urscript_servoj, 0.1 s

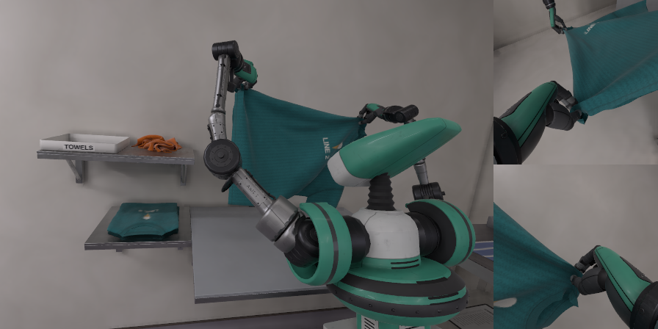R joints 109 48 -26 102 46 -86 26, 556 -289 1360, 77 0 -64, 64 0 77, 0, tips 14 44 122, 17 59 127, 4 58 126, -13 50 121, -27 51 109. L joints 147 43 -60 55 105 -83 -83, 553 281 1447, 93 0 -36, -1 100 -3, 0, tips 16 -45 122, 18 -59 125, 4 -58 125, -13 -53 121, -28 -54 109. Torso joints 153. Base. Camera -441 573 1354, 93 -32 -19, -31 -95 9
servoj([1.9037, 0.8344, -0.4501, 1.7750, 0.8062, -1.5020, 0.4508]) # right
rq_move(255) # right
set_thumb([0.014, 0.044, 0.122]) # right
set_index([0.017, 0.059, 0.127]) # right
set_middle([0.004, 0.058, 0.126]) # right
set_ring([-0.013, 0.050, 0.121]) # right
set_little([-0.027, 0.051, 0.109]) # right
servoj([2.5720, 0.7508, -1.0457, 0.9655, 1.8305, -1.4521, -1.4553]) # left
rq_move(255) # left
set_thumb([0.016, -0.045, 0.122]) # left
set_index([0.018, -0.059, 0.125]) # left
set_middle([0.004, -0.058, 0.125]) # left
set_ring([-0.013, -0.053, 0.121]) # left
set_little([-0.028, -0.054, 0.109]) # left
set_torso([0.153])
set_base([0.000, 0.000, 0.0000])

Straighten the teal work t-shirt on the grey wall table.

servoj([1.9044, 0.8341, -0.4504, 1.7753, 0.8053, -1.5034, 0.4518]) # right
set_thumb([0.019, 0.070, 0.108]) # right
set_index([0.020, 0.036, 0.117]) # right
set_middle([0.005, 0.047, 0.120]) # right
set_ring([-0.013, 0.050, 0.122]) # right
servoj([2.5722, 0.7519, -1.0452, 0.9665, 1.8306, -1.4523, -1.4554]) # left
set_thumb([0.019, -0.069, 0.109]) # left
set_index([0.020, -0.041, 0.118]) # left
set_middle([0.004, -0.049, 0.121]) # left
set_base([0.004, 0.009, -0.0564])
